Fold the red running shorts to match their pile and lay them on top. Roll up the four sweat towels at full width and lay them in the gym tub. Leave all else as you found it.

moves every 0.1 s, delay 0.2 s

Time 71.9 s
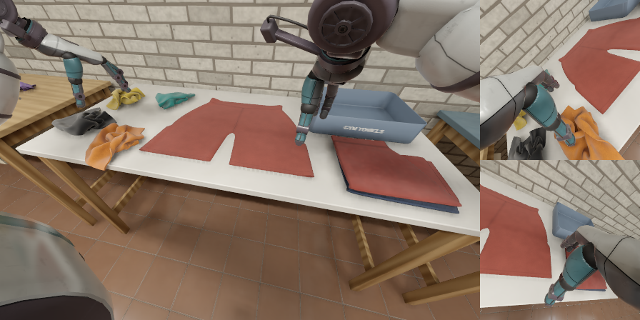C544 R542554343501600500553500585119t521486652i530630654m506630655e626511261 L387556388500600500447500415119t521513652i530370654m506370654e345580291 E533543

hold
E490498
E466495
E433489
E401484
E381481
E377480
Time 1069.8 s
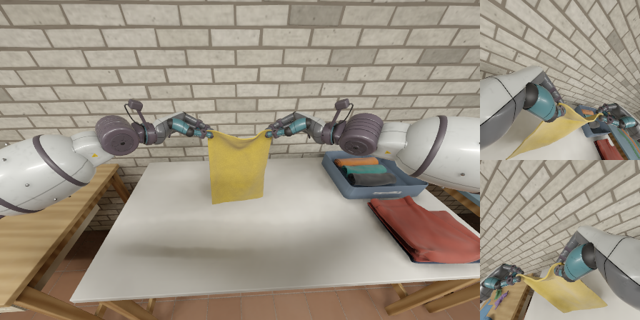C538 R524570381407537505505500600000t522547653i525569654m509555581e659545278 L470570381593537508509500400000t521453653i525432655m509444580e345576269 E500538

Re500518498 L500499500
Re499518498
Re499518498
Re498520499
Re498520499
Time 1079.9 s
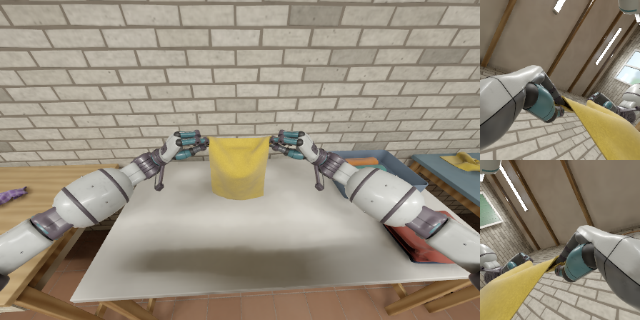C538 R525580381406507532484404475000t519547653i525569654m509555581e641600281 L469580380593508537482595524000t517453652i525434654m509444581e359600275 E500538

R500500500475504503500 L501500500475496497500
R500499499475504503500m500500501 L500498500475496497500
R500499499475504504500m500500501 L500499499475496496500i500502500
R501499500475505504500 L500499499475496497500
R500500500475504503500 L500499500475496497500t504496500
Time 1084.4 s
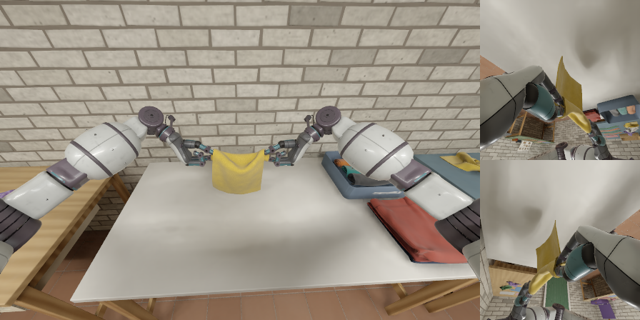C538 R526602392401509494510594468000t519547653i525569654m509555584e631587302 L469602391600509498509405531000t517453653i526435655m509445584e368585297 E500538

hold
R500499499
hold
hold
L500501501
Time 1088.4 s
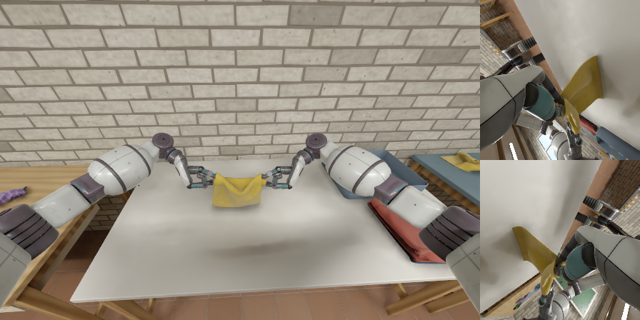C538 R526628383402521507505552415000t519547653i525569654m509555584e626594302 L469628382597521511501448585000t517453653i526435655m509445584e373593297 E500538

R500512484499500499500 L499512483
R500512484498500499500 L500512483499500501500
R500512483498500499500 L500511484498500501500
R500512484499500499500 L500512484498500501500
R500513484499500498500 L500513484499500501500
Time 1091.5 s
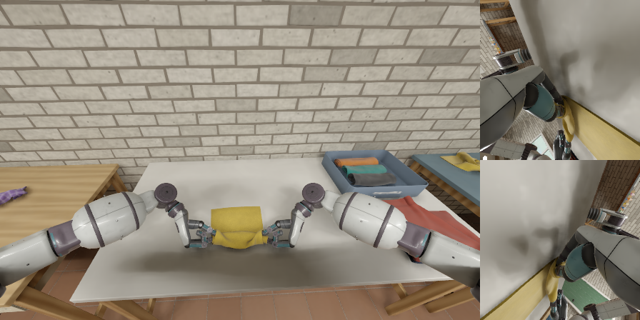C538 R526668343409540506513543410000t519548653i525569654m509555584e640603280 L470667341591541510509458590000t517453653i526435655m509445584e359601275 E500538

R500500499
hold
R500500500
Li500503499
Lt504498500i499500500m500500502
Lt504501500i499496500m500500506
Lt504504500i499493500m500500507
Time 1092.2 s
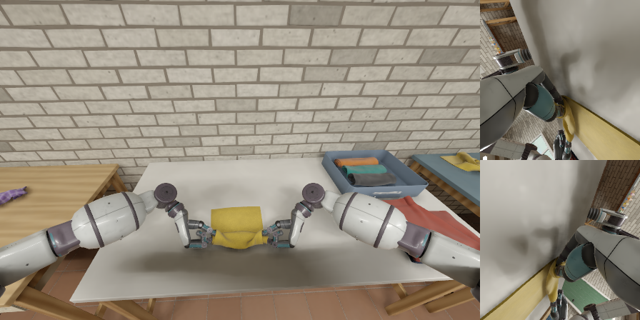C538 R526668343409540506513543410000t519548653i525569654m509555584e640603280 L470667341591541510509458590000t517453653i525435655m509445584e359601275 E500538

Lt504504500i499493500m500500506
Lt503505501i499493500
Lt502505501i499493500m500500502
Lt502506501i499493501
hold
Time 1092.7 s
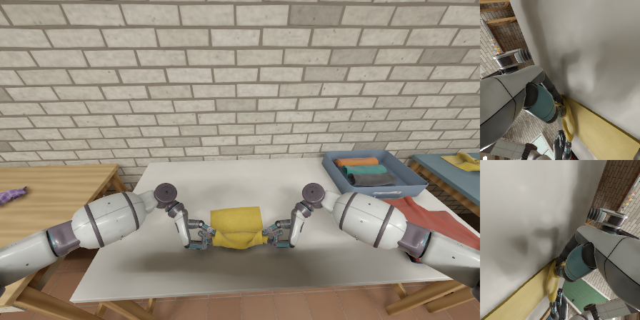C538 R526667343409540506513543410000t519548653i525569654m509555584e640603280 L470667341591541510509458590000t521454652i524430654m508446592e359601275 E500538

Lt500501501i499497501m500500499
Lt499499500i500499500m500500496
Lt499499500
Li500501500m500500496
Lm500500496
L498500500m500500496
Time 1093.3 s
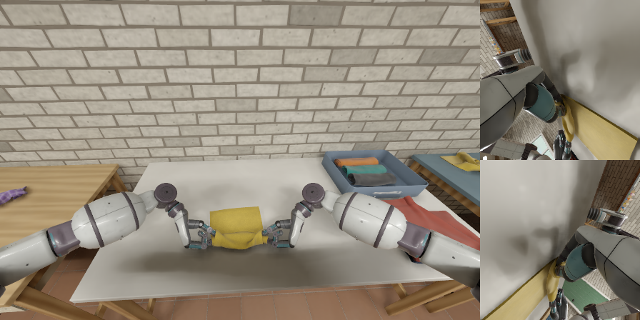C538 R526667343409540506513543410000t519548653i525569654m509555584e640603280 L470667341591541510509458590000t522453652i524428654m509445590e359601275 E500538

L497500500m500500497
L495500500t500499500
L493499500m500500499
L491499500
L490499500
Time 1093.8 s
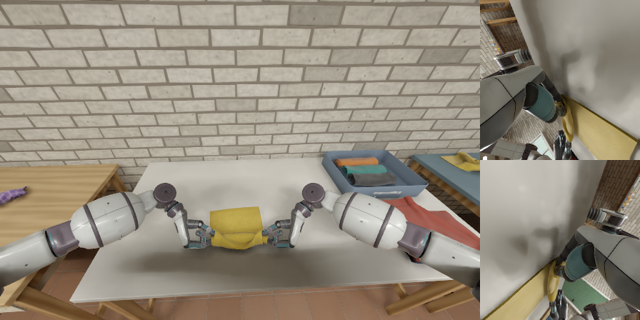C538 R526667343409540506513543410000t519548653i525569654m509555584e640603280 L469667341591541510509458590000t522453652i524429654m509445585e359601274 E500538

L489500500
L489499500i500499500
L489499500t500501500m500500501
L490499500
L492500500t499500500
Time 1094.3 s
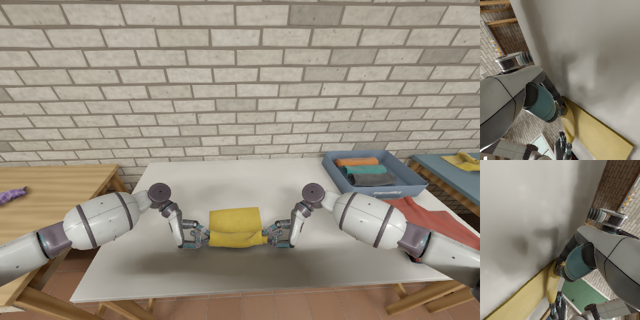C538 R526668342409540506513543410000t519547653i525569654m509555584e640603280 L463667341591541510509457590000t522452652i524429654m509445585e356599272 E500538

L493500500t500504501i500499501m500500504
L495500500
Lt500504501
Lm500500503
L500500500m500500504
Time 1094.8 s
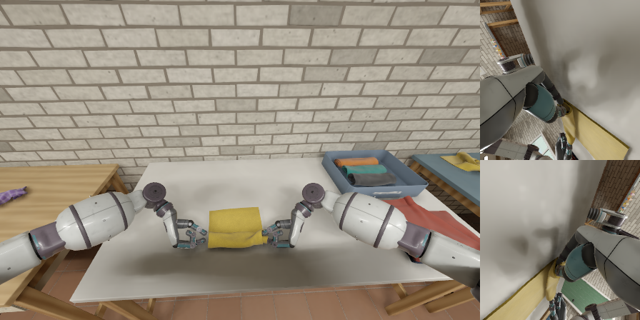C538 R526668343409540506513543410000t519547653i525569654m509555584e640603280 L459667341591541510509458590000t522455653i524427655m509445588e355598270 E500538

Rt502501500i500499500m500499501
Rt502498500i499502500m500499504
Rt502495500i499504500m500500506
Rt502495501i499505501m500500506
Rt501495501i499505501m500499504
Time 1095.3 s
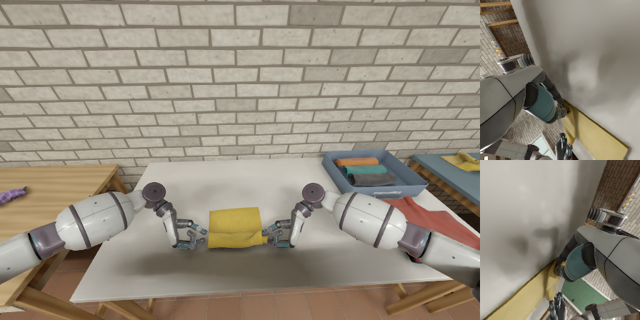C538 R526667343409540506513543410000t519547653i525570654m509554586e640603280 L459667341591541510509458590000t521457653i524427655m509445593e355598270 E500538

Rt500495501i499505501m500500503
Rt500495501
Ri499504501
Rt500495501i499504501
hold
Ri499504501
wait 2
R502500500t500495501
R505500500
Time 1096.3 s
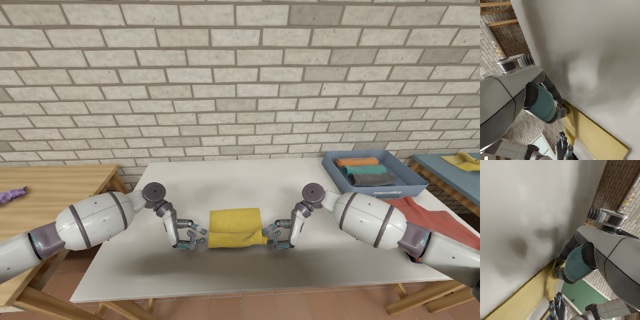C538 R526667343409540506513543410002t522542653i524574655m509554593e640603280 L459667341591541510509458590000t521457653i524427655m509445593e355598270 E500538

R509499500
R512499500
R514499500
R515500500t500498500
R514499500
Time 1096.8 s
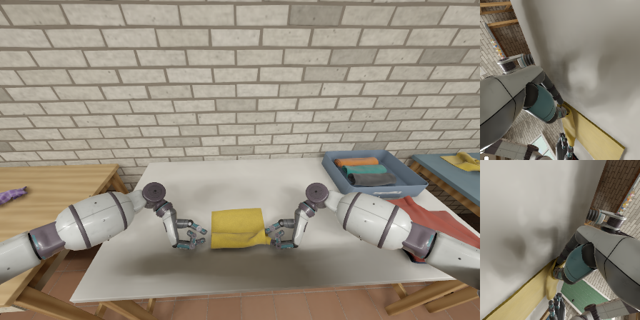C538 R530667343409540506513543410004t522540653i524575655m509554593e642602279 L459666341591541510509458590000t521457653i524427655m509445593e355598270 E500538

R513499500i500503500
R512499500t499498501
R509500500i500502500
R505500500t499500500i500499500
Rt500504499i500496499m500500497
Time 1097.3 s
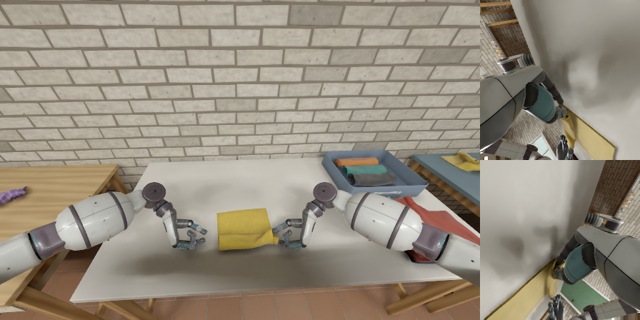C538 R538667343409540506513543410004t521541653i524575655m509554593e645599276 L459667341591541510509458590000t521457653i524427655m509445593e355598270 E500538

Ri500496499m500499496
hold
Ri500498500m500500496
hold
Rm500500497 L499491501509504501500
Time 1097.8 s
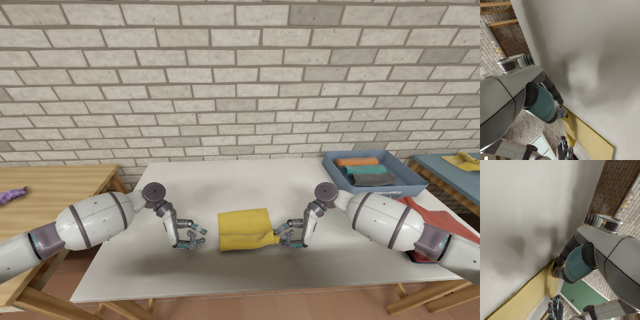C538 R538667343409540506513543410000t521544653i524571654m509554589e645599276 L459667341591541510509458590000t521457653i524427655m509445593e355598270 E500538

Rm500500498 L498478502520509503500
Ri500501500m500501500 L498474502527512505500
Rt500499500m500500502 L501479500528512505500
L505484499527512506500
Ri500501501m500500503 L508485500527512506500
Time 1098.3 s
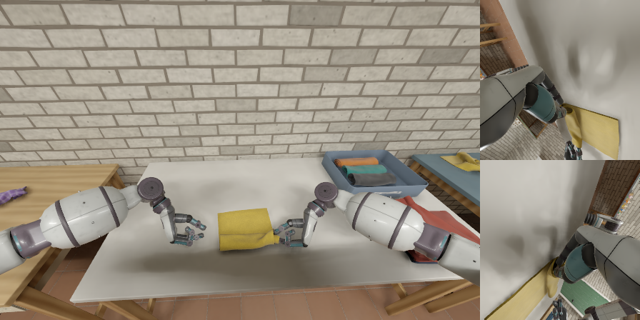C538 R538667343409540506513543410000t521545653i524570654m509555586e645599276 L459659341590543510524434571000t521457653i524427655m509445593e351592268 E500538

L510486500527512507500
Rm500500502 L511489499527512507500
L511491499527512508500
Rm500500501 L512494499526513508500e498496499
Rm500500501 L514497499525515509500
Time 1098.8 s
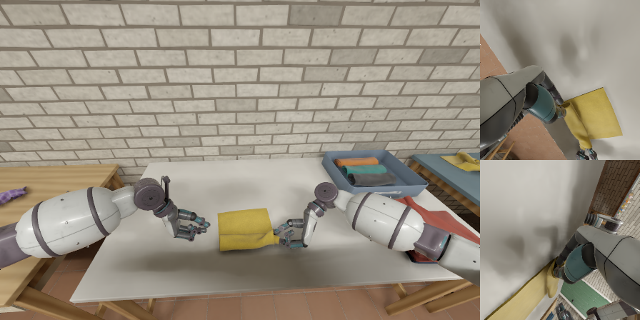C538 R538667343409540506513543410000t521544653i524572655m509554590e645599276 L463652341586549512546414523000t521457653i524427655m509445593e347587265 E500538

L514499500525516510500
Rm500500501 L516500500525517511500
L517501499524518513500
L518502498523518514500
L520502498522519514500e511510512
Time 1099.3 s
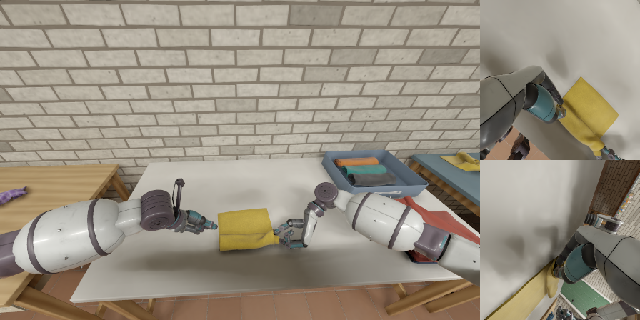C538 R538667343409540506513543410000t521544652i524572655m509554591e645599276 L471651342579560512560427468000t521457653i524427655m509445593e348588266 E500538

L522503498521520513500e511509513
L522504499520521513500e512509512
L524508498519522513500e512511511
L526513497518524512500e513512511
L528520496517525512500e514513511
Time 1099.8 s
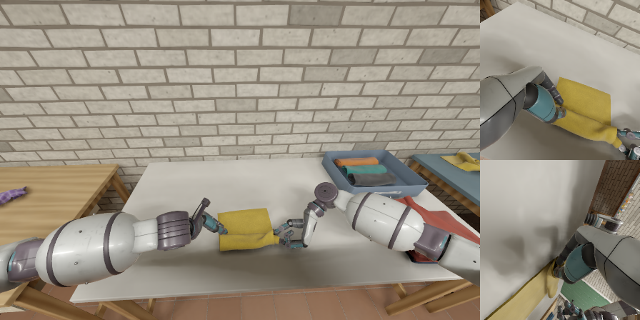C538 R538667343409540506513543410000t521544652i524572655m509554591e645599276 L481653341565575510553465423000t521457653i524427655m509445593e353593272 E500538

L529522496516525511500e516511513
L521516497511518507500e511507509
L509509498504508503500e504504503
hold
hold
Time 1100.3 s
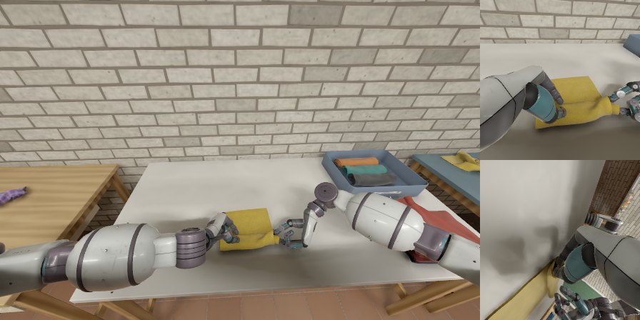C538 R538667342409540506513542410000t521544652i524572655m509554591e645599275 L493662339552585507521495402000t521457653i524427655m509445593e360598279 E500538

hold
hold
L500501501
L500503500
L500504500
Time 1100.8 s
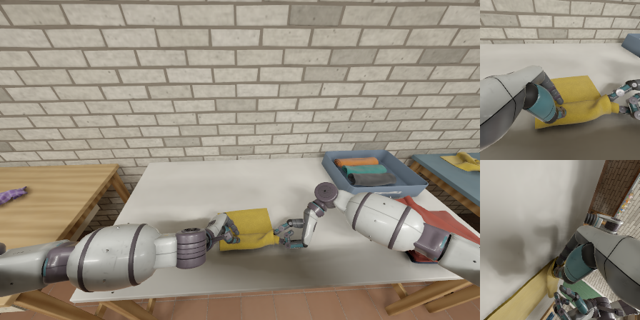C538 R538667343409540506513543410000t521544652i524572655m509554591e645599276 L494662340553585507521495402000t521457653i524427655m509445593e361599279 E500538

L500505500
L500506500
L500506500
L500505500
L500505500
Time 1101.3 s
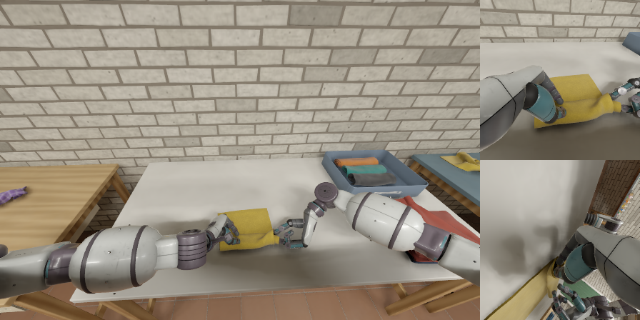C538 R538667343409540506513543410000t521544652i524572655m509554591e645599276 L494664340552585507521495402000t521457653i524427655m509445593e361600278 E500538

L500506500
L500506500
L500505500
L500505500
L500505500i499499500
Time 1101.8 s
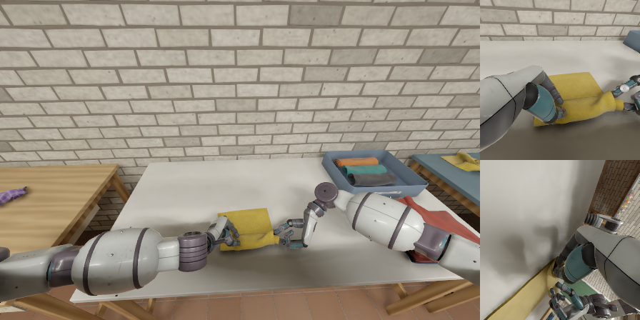C538 R538667343409540506513543410000t521544652i524572655m509554591e645599276 L494667340553585507521495402000t522457653i524428655m509445593e362601278 E500538

Li499498500
hold
L500500500t499501500i499497501
hold
Li499497501
hold
Lt498501500
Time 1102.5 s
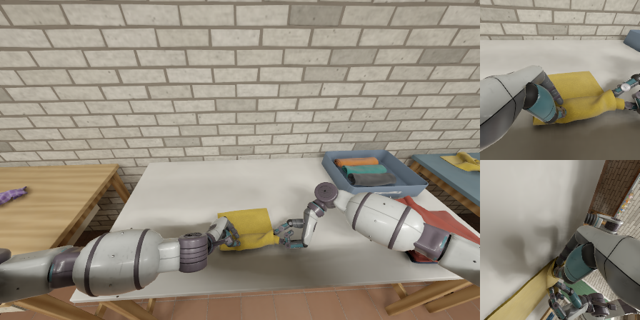C538 R538667343409540506513543410000t521544652i524572655m509554591e645599276 L494668340553585507521495402000t521457653i524427655m509445593e362602277 E500538

hold
hold
Li499497501
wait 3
R502500500 L499501500t500501501
R504500500
R507500500
R509500500
R510499500 Lt500502500i500499500
R510499501
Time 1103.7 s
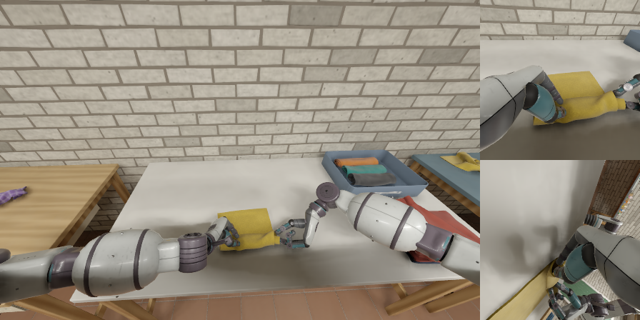C538 R541667343409540506513543410000t521544652i524572655m509554591e646598275 L494668340553585507521495402000t521457654i524426655m509445593e362602277 E500538

R510500501t500498501i499503500m500500502
R510500500
R510500500 Lt499501500
R509500500
R507500500
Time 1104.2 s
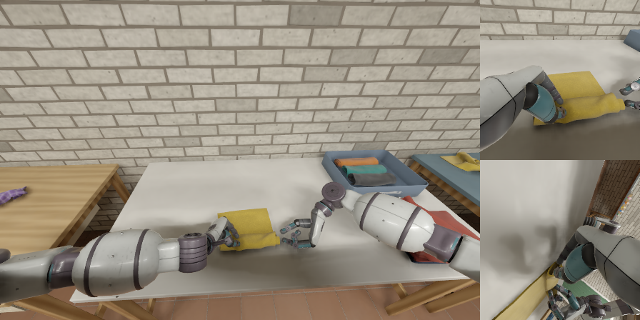C538 R546666343409540506513543410002t521542653i524574655m509554593e648597273 L494668340553585507521495402001t521457653i524427655m509445593e362602277 E500538

R505500500
R503500500
hold
hold
hold
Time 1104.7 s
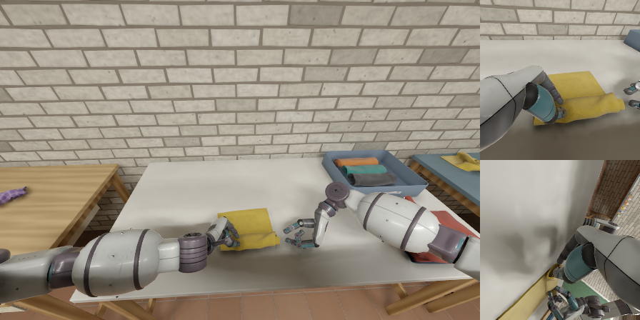C538 R549666343409540506513543410002t521542653i524575655m509554593e649596272 L494668340553585507521495402001t521457653i524427655m509445593e362602277 E500538

R503486503512494498500i500499500 L500493500
R506474505524489496500 L500487501500500501500
R505473506528487494500 L500483501500501502500
R500482503528487494500 L500485500
R497485505528487494500 L500486502499501502500t501500500i500501500
R497487505527487493500 L499488503499501503500
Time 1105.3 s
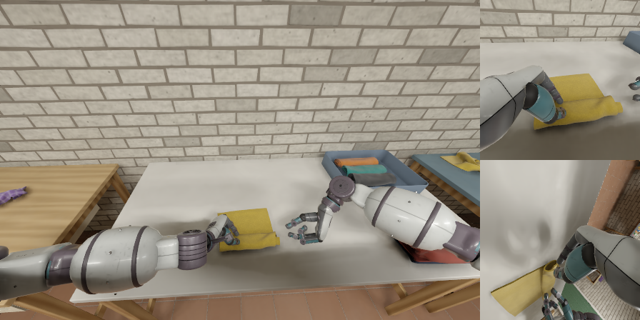C538 R550659345410543506526564428002t521542653i524574655m509554593e653590270 L493664340551586506521495402002t521458653i524425655m509445593e361600278 E500538

R497489505526487492500 L499489504500501503500
R496491504526486492500e507488494 L499490505500501503500e501490509
R495492505526485491500 L499490507500501504500
R495492506526485490500 L498489509500501505500
R493495507525483489500 L497491512499501505500
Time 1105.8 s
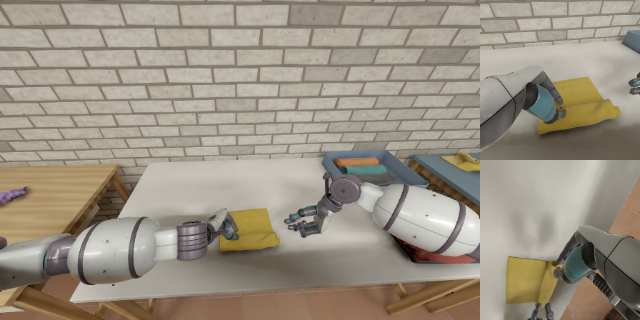C538 R549653347414551506548585477002t521542653i524574655m509554593e658584266 L493658341548588505519495402002t522458653i524426655m509445593e361596282 E500538

R492495509525480488500 L496491515499501506500
R490496511525477487500 L497492515500502506500
R489496512524475486500 L497494515500502506500
R488496513522473485500e495502511 L497496514500502506500
R488496515521473485500e494501513 L497497514500501506500e506490513
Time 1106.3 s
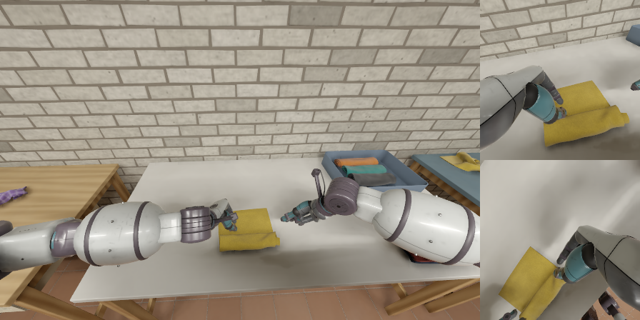C538 R545650351424565503561570537002t521542653i524574655m509554593e658583266 L491653348539592503518496402002t522458653i524426655m509445593e363592288 E500538

R487498514518473486500e493501513 L496498514500501506500
R488499514516475486500e493502514 L497498514500502506500
R489500514514476487500e492502514 L498499513500503506500
R489501513511478488500e492501514 L497501513500503506500
R489499514510478488500e491499516 L497498514500502506500
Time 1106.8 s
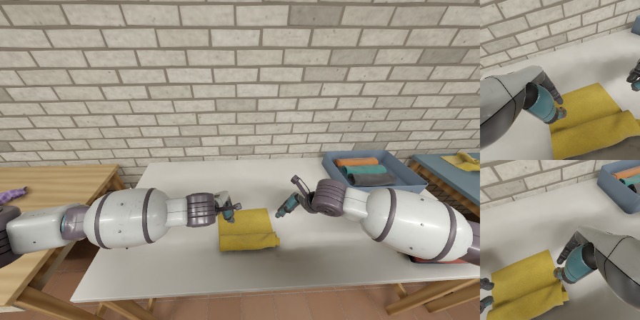C538 R540648359444583497543533584002t521542653i524574655m509554593e654583273 L488651355529596502515498401002t522458653i524426655m509445593e366587294 E500538

R489502513509479488500e491499516 L497501512500502506500
R489503514508480488500 L498500513500503506500
R490501515508480488500 L498498514501503506500
R490504514506481488500 L498500513500503506500
R491504513505485489500 L498500513500503505500
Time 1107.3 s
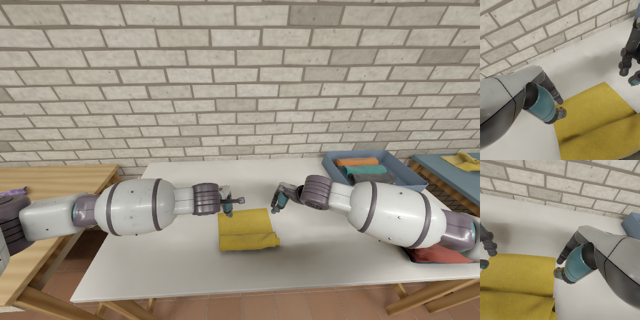C538 R535650366467594494509509599002t521542653i524574655m509554593e649584282 L486651362518598500510498401002t522458653i524426655m509445593e370584299 E500538

R493502508503491493500 L498500508500502503500
L499501502
hold
hold
hold
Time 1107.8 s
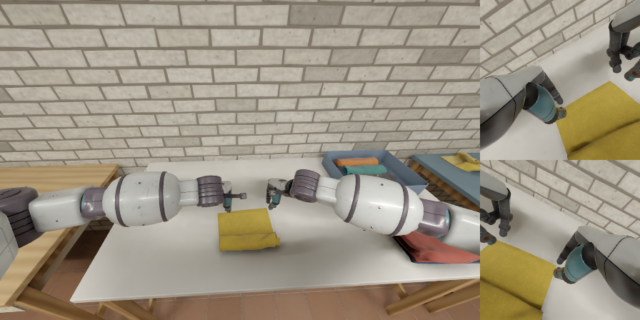C538 R531651371483599496487502599002t521542653i524574655m509554593e644583289 L485652367511599499506499400002t522458653i524426655m509445593e372582302 E500538

hold
hold
L500501500
hold
hold
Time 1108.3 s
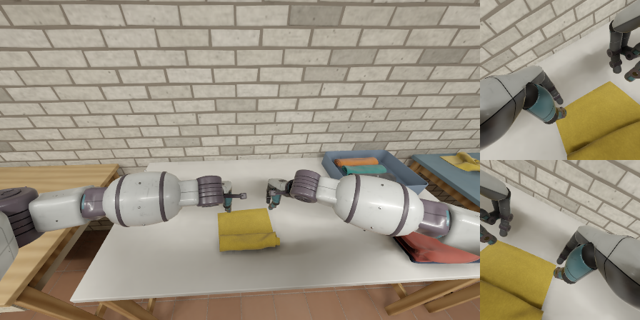C538 R531651371483598496487502599002t521542653i524574655m509554593e644583289 L485652367511599500506499400002t522458653i524426655m509445593e372582302 E500538

hold
Lt500501500i500497500m500500501
Lt499513503i500483503m499499514
Lt499532503i502464503m498486539
Lt500543500i503460500m497450556
Lt501542496i506462495m498435545
Lt501527495m499447520
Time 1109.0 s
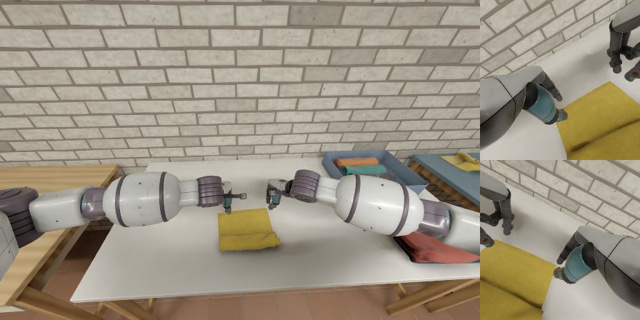C538 R531651371483598496487502599002t521542653i524574655m509554593e644583289 L485652367511599500506499400025t521471656i524408659m508444610e372582302 E500538

Lm500472502
Lm500485500
Lm500491500
Ri500501500 Lt500501500
Rt500495501i500509502m500500505
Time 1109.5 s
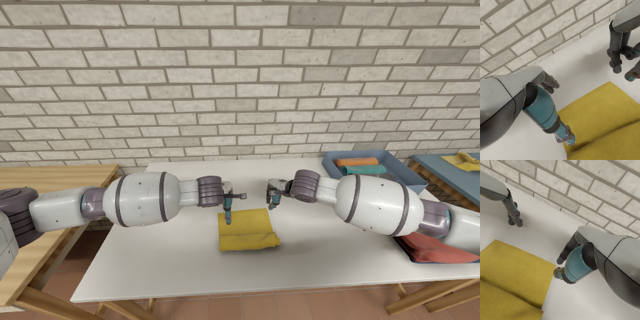C538 R531651371483598496487502599002t521542653i524574655m509554593e644583289 L485652367511599500506499400119t522513652i530370654m505372655e372582302 E500538

Rt499478503i500527503m499504524
Rt500462502i502542501m497530550
Rt500453498i505543497m497558553
Rt501465495i506530495m499569534
Rt501480496m500547511
